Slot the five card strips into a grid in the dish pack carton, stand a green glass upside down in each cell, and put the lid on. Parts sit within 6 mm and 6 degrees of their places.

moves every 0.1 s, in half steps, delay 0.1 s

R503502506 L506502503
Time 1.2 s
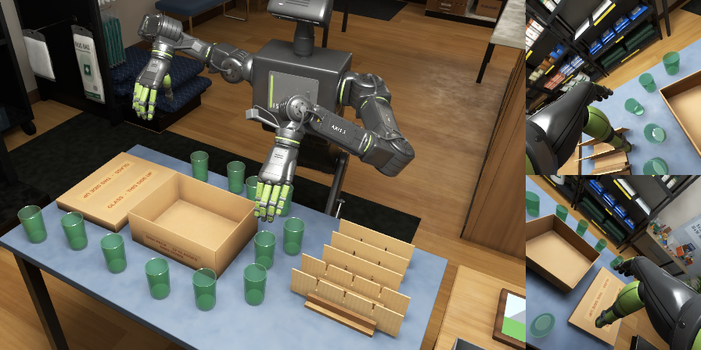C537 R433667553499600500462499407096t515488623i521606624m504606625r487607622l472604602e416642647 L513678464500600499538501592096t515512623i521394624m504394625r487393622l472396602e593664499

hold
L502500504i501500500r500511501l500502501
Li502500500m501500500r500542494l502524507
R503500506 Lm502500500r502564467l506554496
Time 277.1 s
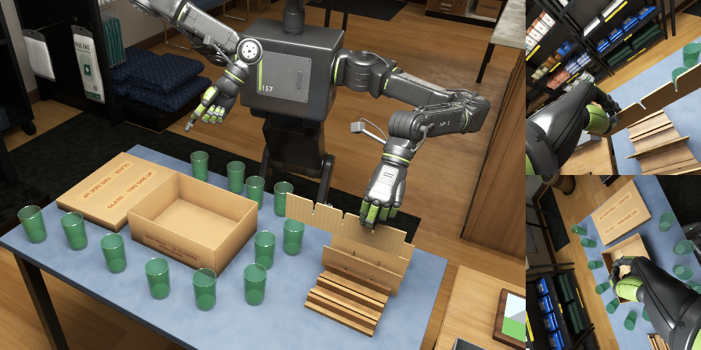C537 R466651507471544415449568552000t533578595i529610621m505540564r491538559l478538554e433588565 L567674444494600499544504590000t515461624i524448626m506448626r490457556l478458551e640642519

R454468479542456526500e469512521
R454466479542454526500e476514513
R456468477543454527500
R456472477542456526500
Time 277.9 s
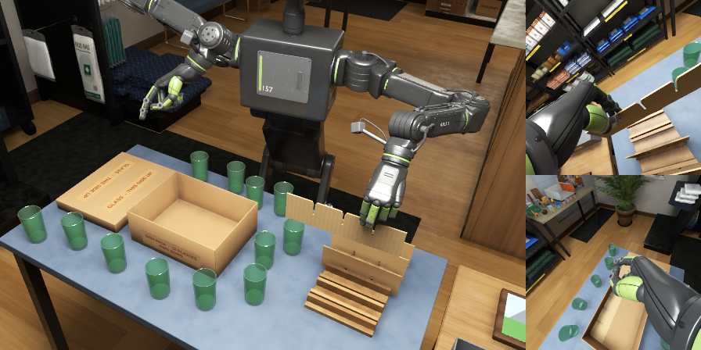C537 R450648498498583445403512521000t533578595i529610621m505540564r491538559l478538554e423592574 L567674444494600499544504590000t515461624i524448626m506448626r490457556l478458551e640642519

R501590499524440515500e480542475
R504596498524440515500e480544475
R506596497523440516500e485548469
R506596497523440514500e486548471
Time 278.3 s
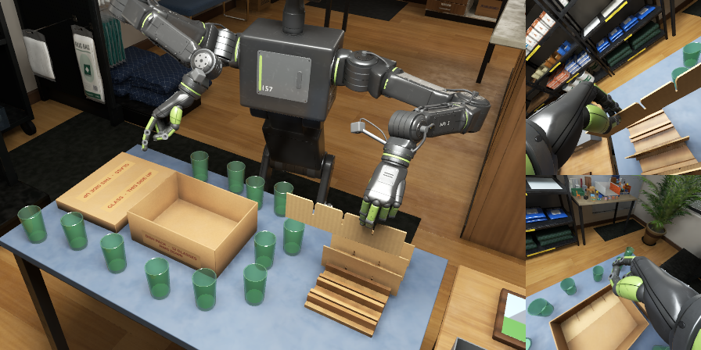C537 R451668497509593464403500477000t533578595i529610621m505540564r491538559l478538554e418600572 L567674444494600499544504590000t515461624i524448626m506448626r490457556l478458551e640642519

R507594498523440514500
R506594500523440514500e486560468
R504596498524440515500e485574466
R504596496524440515500e486582465
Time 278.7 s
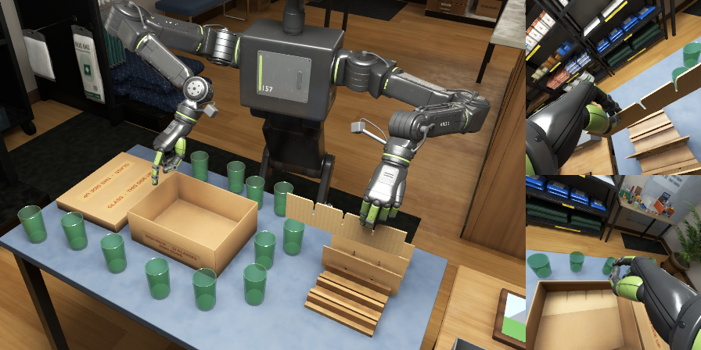C537 R453687496511598484420499440000t533578595i529610621m505540564r491538559l478538554e415607569 L567674444494600499544504590000t515461624i524448626m506448626r490457556l478458551e640642519

R506594497522442515500e495572465
R506576500517454511500e503554467
R504552501512468508500e501550476 Lt502488496i499505498m499506497
R503526503506484503500
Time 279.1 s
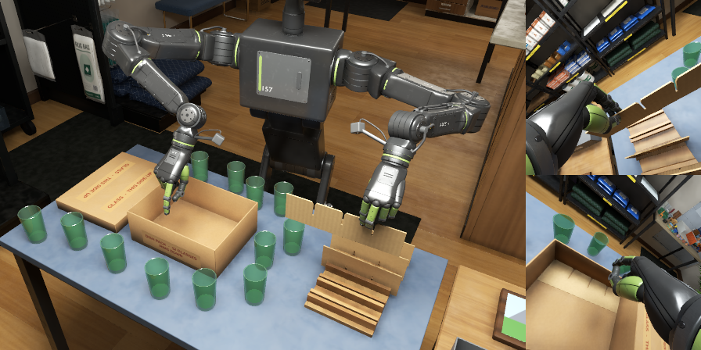C537 R454705496504600503449504414000t533578595i529610621m505540564r491538559l478538554e412620565 L567674444494600499544504590000t515461624i524448626m506448626r490457556l478458551e640642519

R502510504501496501500
hold
hold
hold
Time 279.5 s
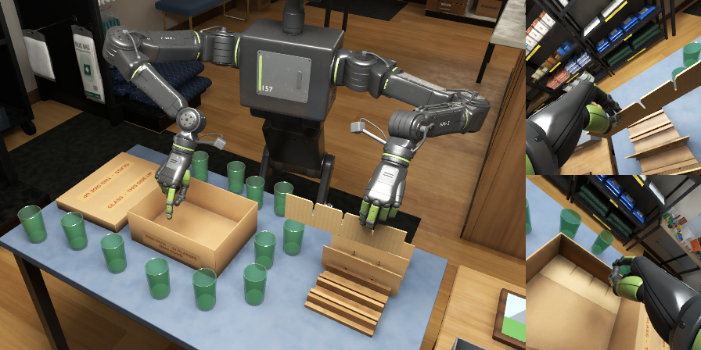C537 R454707495502600504453505412000t533578595i529610621m505540564r491538559l478538554e411624564 L567674444494600499543504590000t515461624i524448626m506448625r490457556l478458551e640642519

hold
R496500504
hold
hold
hold
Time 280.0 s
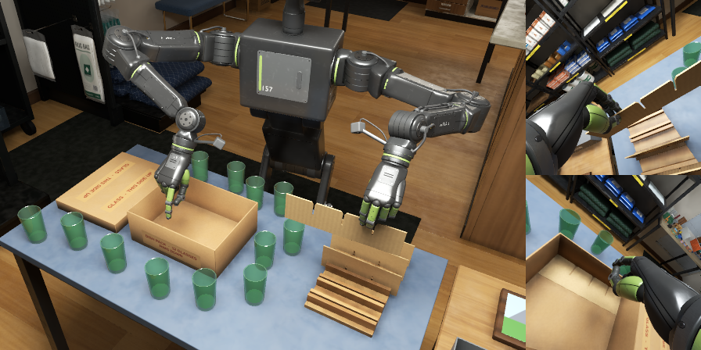C537 R453706495502600504453505412000t533578595i529610621m505540564r491538559l478538554e411623565 L567674444494600499544504590000t515461624i524448626m506448625r490457556l478458551e640642519

R502508510501500499500
R506516514
R505526515
R503536514
R502542510
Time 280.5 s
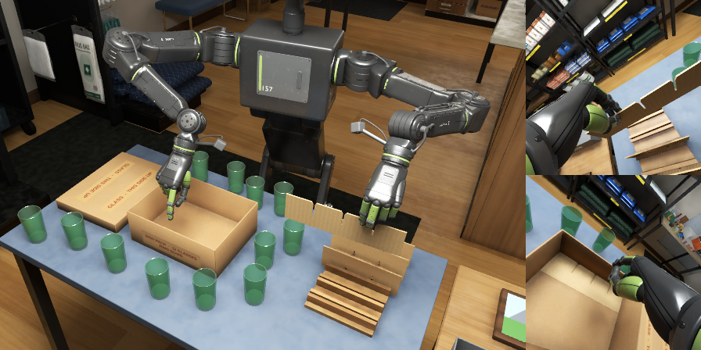C537 R454709497503600505453505412000t533578595i529610621m505540564r491538559l478538554e411625564 L567674444494600499544504590000t515461624i524448626m506448625r490457556l478458551e640642519

R500542506
R500542506
R500544506
R500544506
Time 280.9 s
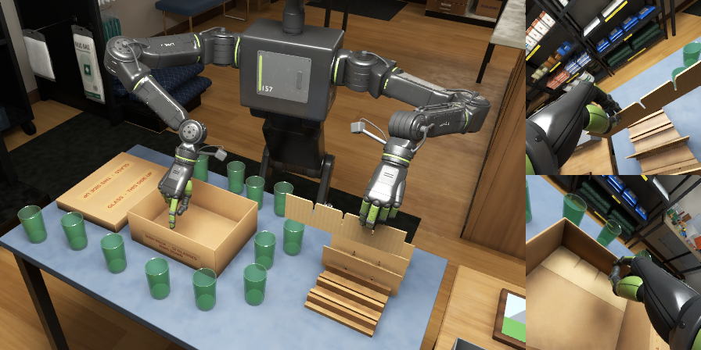C537 R455718498503600505453506412000t533578595i529610621m505540564r491538559l478538554e411631562 L567674444494600499544504590000t515461624i524448626m506448625r490457556l478458551e640642519

R499544504
R499542504
R500542506
R500544506
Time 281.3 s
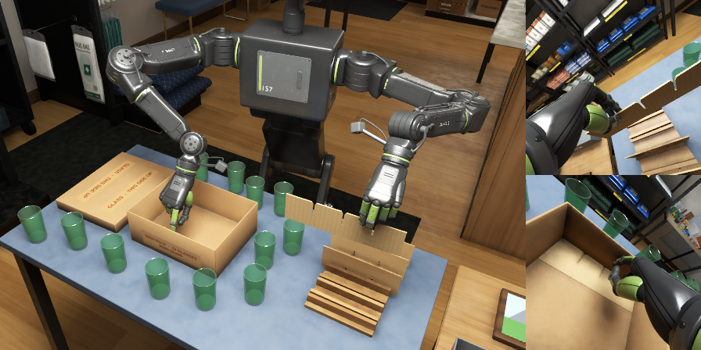C537 R455727498503600505453506412000t533578595i529610621m505540564r491538559l478538554e412637560 L567674444494600499544504590000t515461624i524448626m506448625r490457556l478458551e640642519

R499542504
R499532504
R500522506e515512481
R500512506
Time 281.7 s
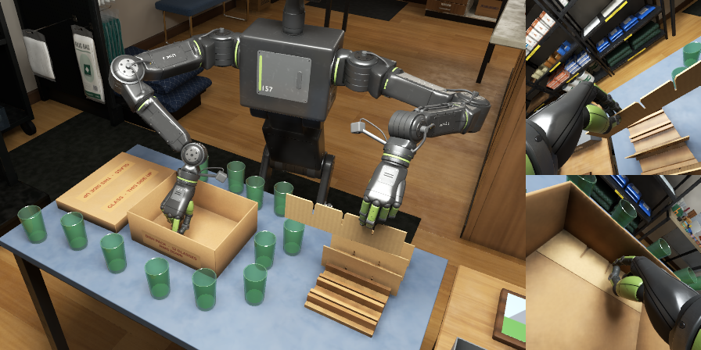C537 R455736498503600505452506412000t533578595i529610621m505540564r491538559l478538554e413642559 L567674444494600499544504590000t515461624i524448626m506448625r490457556l478458551e640642519

hold
R499502504
hold
hold
R500504503
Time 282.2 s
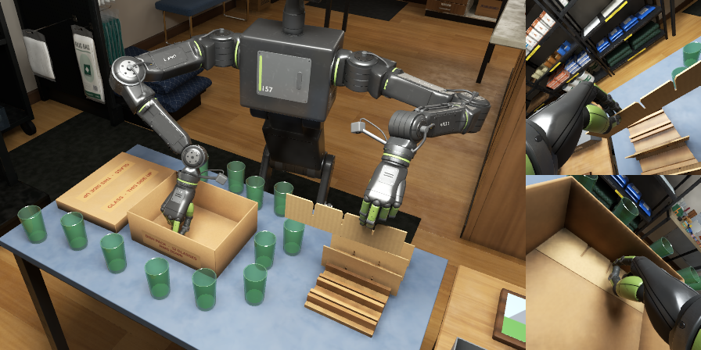C537 R454737497503600504452505412000t533578595i529610621m505540564r491538559l478538554e414643558 L567674444494600499544504590000t515461624i524448626m506448625r490457556l478458551e640642519

R499504501
R499504499
R496506496
R496508496
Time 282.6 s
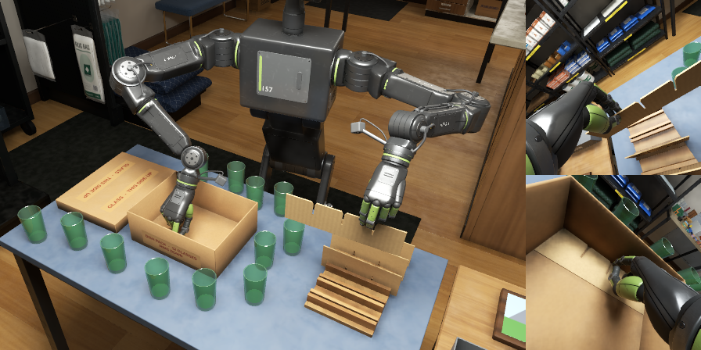C537 R454738496503600505452505412000t533578595i529610621m505540564r491538559l478538554e414643557 L567674444494600499544504590000t515461624i524448626m506448625r490457556l478458551e640642519

R496508496
R499508499
R499508501
R499508504
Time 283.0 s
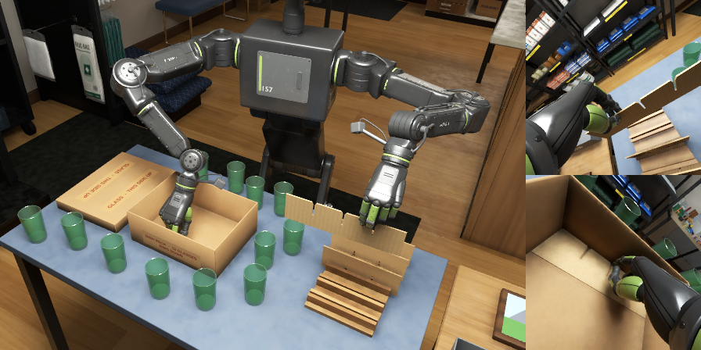C537 R454739495503600505452506412000t533578595i529609622m505540564r491538559l478538554e415644557 L567674444494600499544504590000t515461624i524448626m506448625r490457556l478458551e640642519

R499506504
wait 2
Ri500501500
R499504504
R499506504
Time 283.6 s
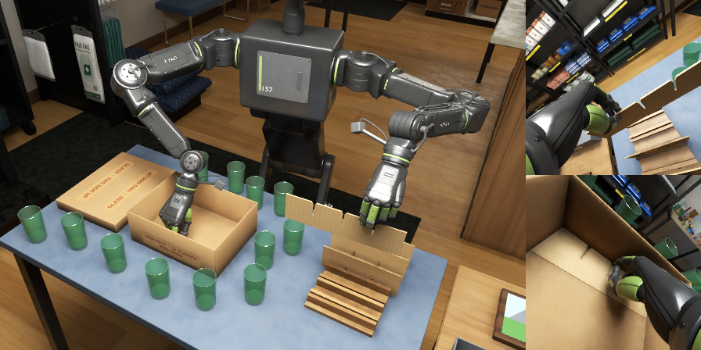C537 R454740495503600504452505412000t533578595i529610622m505540564r491538559l478538554e415644557 L567674444494600499544504590000t515461624i524448626m506448625r490457556l478458551e640642519

R500508506i500501499
hold
R499506504
R499508504
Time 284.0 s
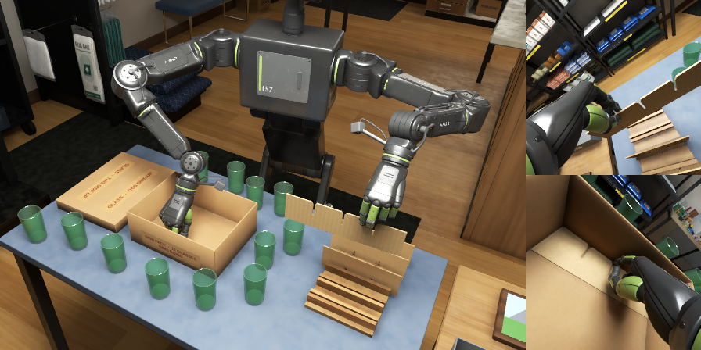C537 R454741495503600504452505412000t533578595i529610621m505540564r491538559l478538554e415645556 L567674444494600499544504590000t515461624i524448626m506448625r490457556l478458551e640642519

hold
R499508507i500499501
R500506508
R500506511
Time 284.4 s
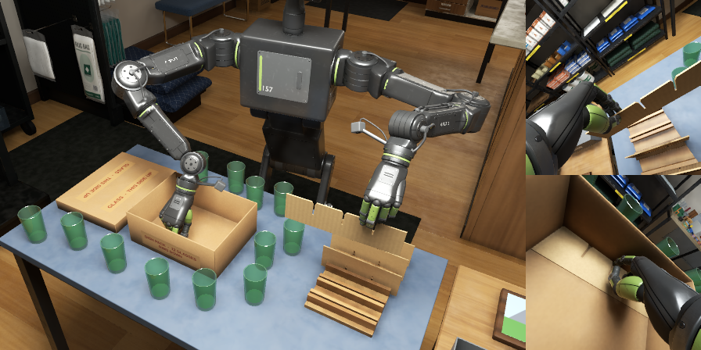C537 R454741495503600504452505412000t533578595i529611621m505540564r491538559l478538554e415645557 L567674444494600499544504590000t515461624i524448626m506448625r490457556l478458551e640642519

R503508514503498500500
R505508518i501498501
R508506521
R508508521i500495502
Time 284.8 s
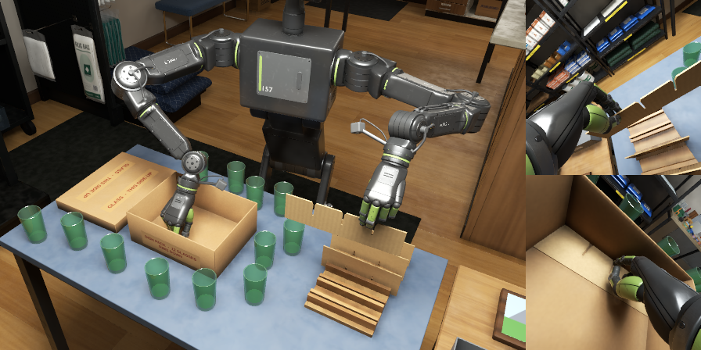C537 R455741497503600504453505412000t533578595i529614620m505540564r491538559l478538554e415646557 L567674444494600499544504590000t515461624i524448626m506448625r490457556l478458551e640642519

R506508520i500494502
R506508520i499493502
R508508521
R506508522i499493502
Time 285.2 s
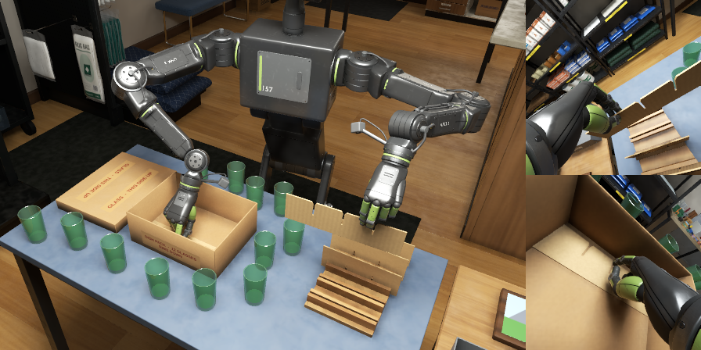C537 R456741499503600503453504412000t533578595i529612620m505540564r491538559l478538554e415646557 L567674444494600499544504590000t515461624i524448626m506448625r490457556l478458551e640642519

R506510522
R506510520
R505510518i500494503
R503508517i500493503
